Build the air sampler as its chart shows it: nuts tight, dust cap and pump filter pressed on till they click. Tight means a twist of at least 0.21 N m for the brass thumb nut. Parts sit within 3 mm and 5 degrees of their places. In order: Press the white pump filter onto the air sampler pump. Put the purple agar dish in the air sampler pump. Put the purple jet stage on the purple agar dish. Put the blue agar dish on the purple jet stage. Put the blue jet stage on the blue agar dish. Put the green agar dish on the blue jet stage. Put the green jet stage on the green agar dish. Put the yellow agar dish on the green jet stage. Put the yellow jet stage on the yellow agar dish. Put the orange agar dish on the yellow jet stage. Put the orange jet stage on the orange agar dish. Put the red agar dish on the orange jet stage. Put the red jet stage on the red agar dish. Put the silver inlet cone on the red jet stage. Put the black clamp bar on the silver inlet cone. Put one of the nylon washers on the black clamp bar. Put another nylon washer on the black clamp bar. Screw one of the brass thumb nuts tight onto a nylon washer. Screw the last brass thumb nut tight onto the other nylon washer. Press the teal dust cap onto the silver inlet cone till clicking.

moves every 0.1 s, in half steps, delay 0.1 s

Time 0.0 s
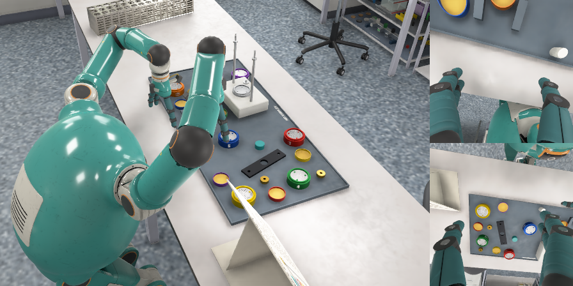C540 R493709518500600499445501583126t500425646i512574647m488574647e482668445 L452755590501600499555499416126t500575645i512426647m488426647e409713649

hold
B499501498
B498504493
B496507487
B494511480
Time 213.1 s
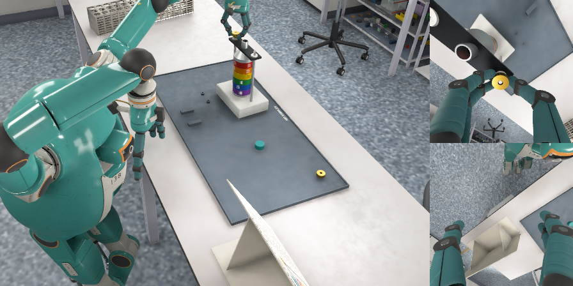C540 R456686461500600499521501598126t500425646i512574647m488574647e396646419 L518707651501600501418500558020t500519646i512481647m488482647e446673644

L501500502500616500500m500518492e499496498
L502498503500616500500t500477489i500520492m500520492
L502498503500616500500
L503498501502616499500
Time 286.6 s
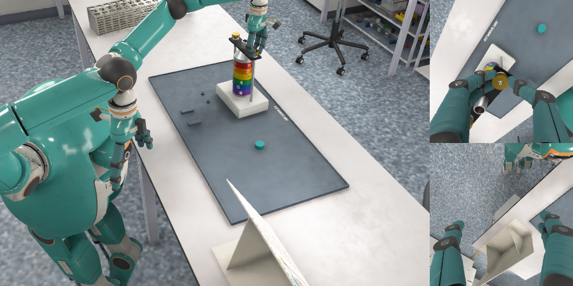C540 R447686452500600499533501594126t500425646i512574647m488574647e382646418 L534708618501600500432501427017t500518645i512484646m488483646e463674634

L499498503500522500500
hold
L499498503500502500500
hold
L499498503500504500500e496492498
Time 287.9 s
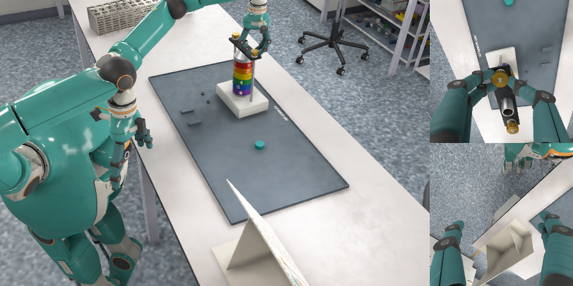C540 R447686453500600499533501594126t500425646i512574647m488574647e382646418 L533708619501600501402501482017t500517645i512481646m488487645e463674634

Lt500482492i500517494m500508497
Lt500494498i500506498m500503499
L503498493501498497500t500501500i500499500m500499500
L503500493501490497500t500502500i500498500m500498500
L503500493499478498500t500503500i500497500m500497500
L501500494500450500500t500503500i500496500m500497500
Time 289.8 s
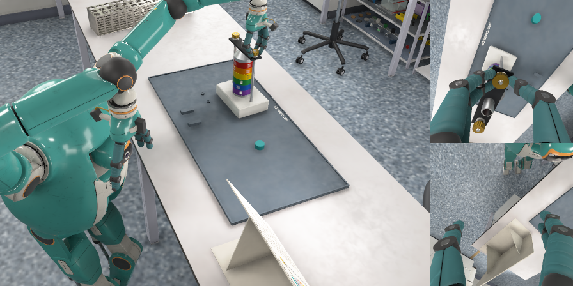C540 R447686453500600499533501594126t500425646i512574647m488574647e382646418 L533708618502600501424502436021t500520646i512482646m488482646e463673634

L500500500500532500500t500475487i500519492m500519492
Lt500476488
L501498502t500476488i500518493m500519493
hold
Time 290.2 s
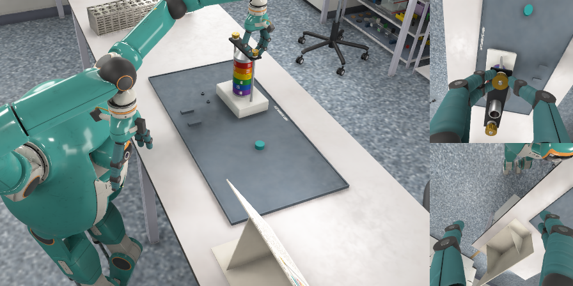C540 R447686453500600499533501594126t500425646i512574647m488574647e382646418 L533708618502600501416502447017t500518645i512484646m488483646e463674634

L501498502500504500500
L501498502500522500500
L501498502500536500500
L501498502500528500500
hold
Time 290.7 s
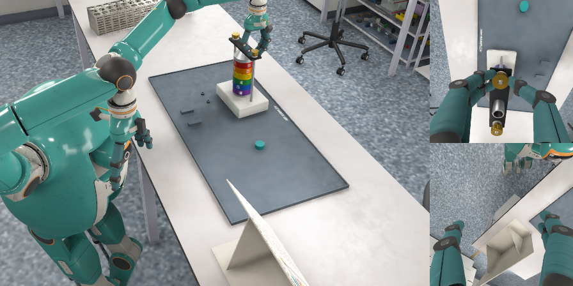C540 R447686453500600499533501594126t500425646i512574647m488574647e382646418 L533708619502600501408502461017t500518645i512483646m488485646e463674635

Li500520492m500516494
hold
L501498497500504500500
L501498497500522500500
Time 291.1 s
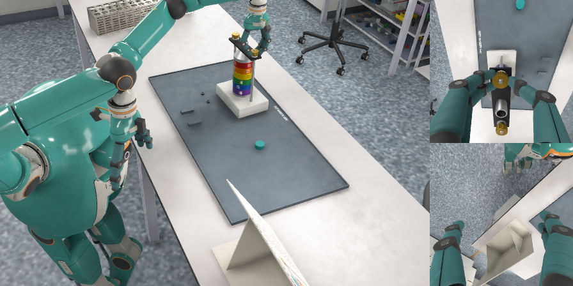C540 R447686453500600499533501594126t500425646i512574647m488574647e382646418 L533708619502600501407502464017t500518645i512483646m488485646e463674635

L502498499500536500500
L501498497500528500500
hold
hold
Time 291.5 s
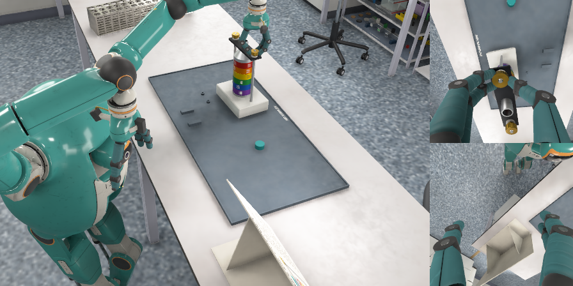C540 R447686453500600499533501594126t500425646i512574647m488574647e382646418 L533708619502600501402502480017t500518645i512482647m488486646e463674635

Lt500482492i500517493m500511495
L501498494500504500500t500494498i500506498m500504499
Lt500501500i500499500m500499500
L501494494500502500500t500502500i500498500m500498500
L502482496t500503500i500497500m500497500
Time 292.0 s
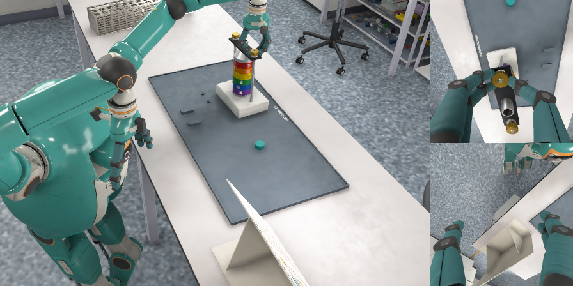C540 R447686453500600499533501594126t500425646i512574647m488574647e382646418 L533708619502600501402502481020t500520645i512481647m488484647e463674634

L501470494498500501500t500503500i500496500m500497500
L501466478t500513500i500489500m500485499
L502470458t500512500i500488500m500485500
L506482435e515480474
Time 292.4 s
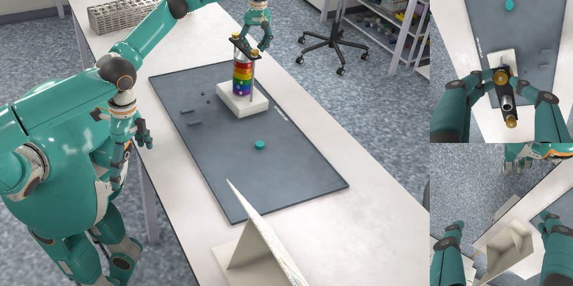C540 R447686453500600499533501594126t500425646i512574647m488574647e382646418 L533702615502600500402502481035t500528645i512474647m488476647e465672631

L508498422
L507526420
L504556427
L505574436
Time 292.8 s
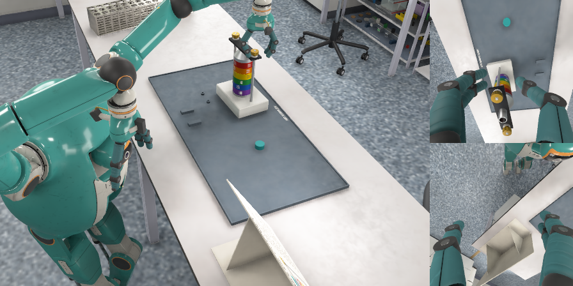C540 R447687452500600499533501594126t500425646i512574647m488574647e382646418 L535704599501600501402502481049t500534645i512467647m488468647e469670627

L504582443498500501500
L505586447
L504588450
L504588450e517514489
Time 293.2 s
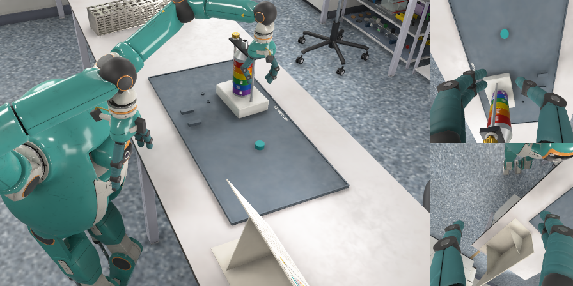C540 R447686453500600499533501594126t500425646i512574647m488574647e382646418 L536723586501600500402501481050t500534645i512467647m488467647e473675626

L504588450e522512482
L503588451
L503588451
L504586453498500501500
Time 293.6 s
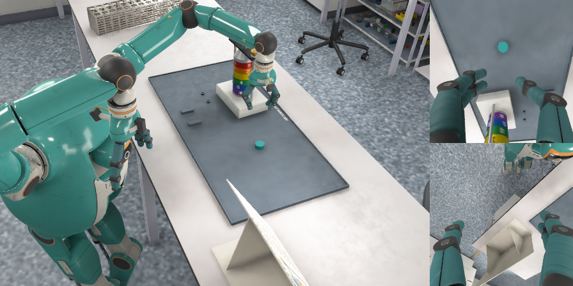C540 R447686453500600499533501594126t500425646i512574647m488574647e382645418 L537742575501600500402501481050t500534645i512467647m488467647e478678621

L503578456
L503560467
L502540480500500500500
L501518490
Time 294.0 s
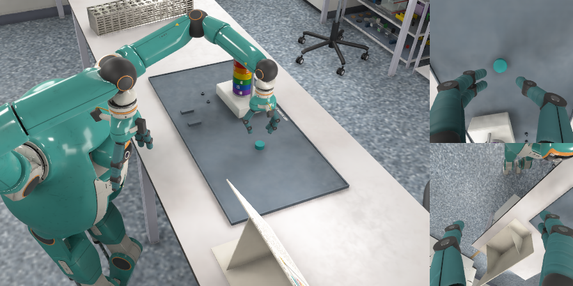C540 R447686453500600499533501594126t500425646i512574647m488574647e382645418 L537758567500600500402500481050t500534645i512467647m488467647e483683616

L501506497
hold
hold
L500516500
L500534500501498497500e503504498
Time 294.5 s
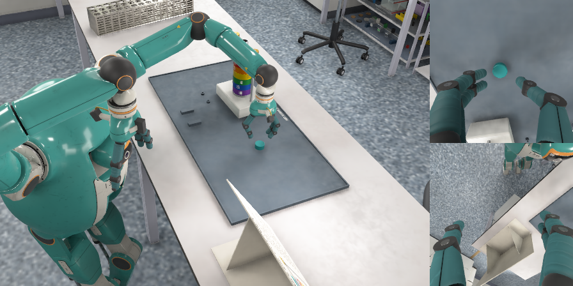C540 R447686453500600499533501594126t500425646i512574647m488574647e382645418 L537760566500600500402500481050t500534645i512467647m488467647e484684616

L500544500
L502542499
L503530501
L499522503
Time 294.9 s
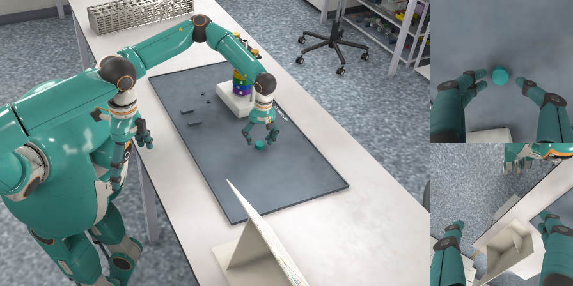C540 R447686453500600499533501594126t500425646i512574647m488574647e382646418 L538768566501600500402501480050t500534645i512467647m488467647e485686615

L500512500
hold
L500500500
hold
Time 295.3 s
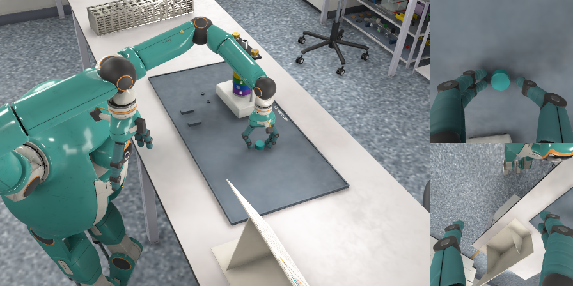C540 R447686453500600499533501594126t500425646i512574647m488574647e382646418 L538771566501600500402501480050t500534645i512467647m488467647e485687615

Lt500496501i500505500m500504500
L500500500500502500500t500488501i500513500m500512500
Lt500488500m500512500
L501500502t500487500i500513500m500512500
Lt500496499i500503499m500503499
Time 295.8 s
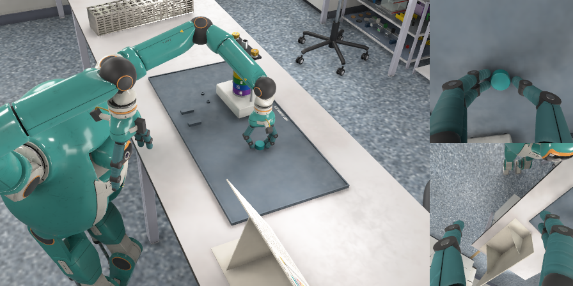C540 R447686453500600499533501594126t500425646i512574647m488574647e382646418 L538771566501600500402501481029t500524646i512477647m488477647e485687615

L500500500500498500500t500491497i500507498m500506498
Lt500484494i500511496m500511496
Lt500482493i500513495m500513496
L498498501t500482493i500515495m500514495
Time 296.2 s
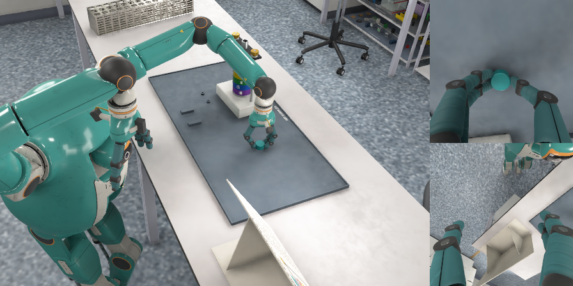C540 R447686453500600499533501594126t500425646i512574647m488574647e382646418 L538771566501600500402501480026t500521645i512479647m488478647e485687615

L498488504
L498472508500498500500m500514495
L493450519500494500500
L489432531500492500500
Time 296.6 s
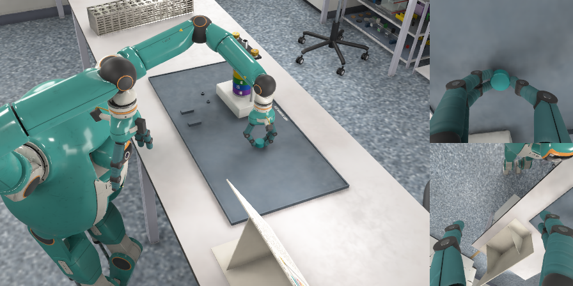C540 R447686453500600499533501594126t500425646i512574647m488574647e382646418 L537766567501600500402501479025t500521645i512479647m488479646e483685617

L486422542500490500500
L482416547500490500500e460468537
L481414549500490500500
L481414549499490503500
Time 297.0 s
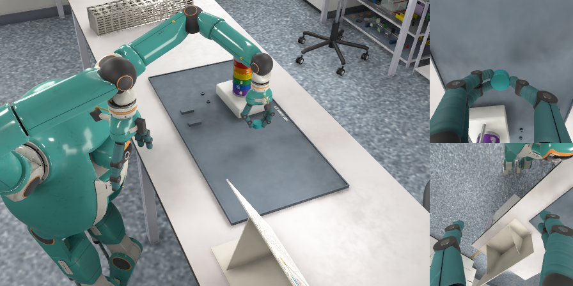C540 R447686453500600499533501594126t500425646i512574647m488574647e382645418 L534748577502600500404502472025t500521645i512479647m488479646e474678626

L480418550499490503500
L481414552501488502500
L479414553501488502500
L476416553500488500500
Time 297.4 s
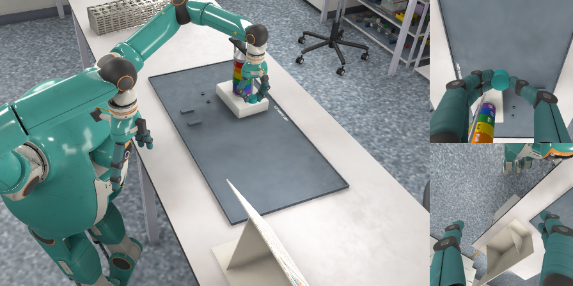C540 R447686453500600499533501594126t500425646i512574647m488574647e382645418 L529730588501600500407501464025t500521645i512479647m488479646e466676632

L477418554500488500500
L478420556501488502500
L479426558501488502500
L480434562501488502500
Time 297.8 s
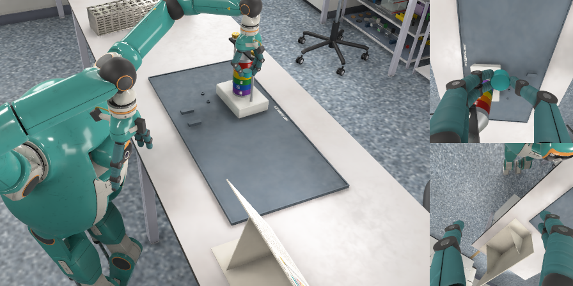C540 R447686453500600499533501594126t500425646i512574647m488574647e382645418 L524712600501600499411500455025t500521645i512479647m488479646e460675637

L482444570501488502500
L486456575503486501500
L492472578503486501500
L498482579500486500500e483494506
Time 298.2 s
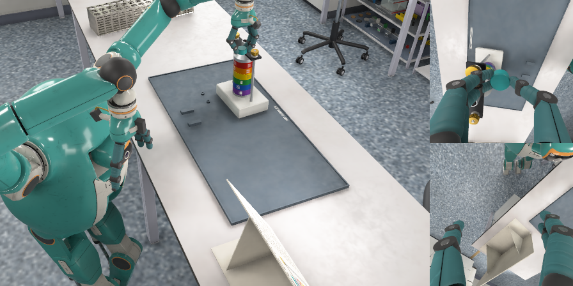C540 R447686453500600499533501594126t500425646i512574647m488574647e382645418 L521700616500600500416500446025t500521645i512479647m488479646e456675640

L503490583500486500500e486490504
L504492589500484500500e489492502
L503498573501486502500e494492499
L505500549503492501500
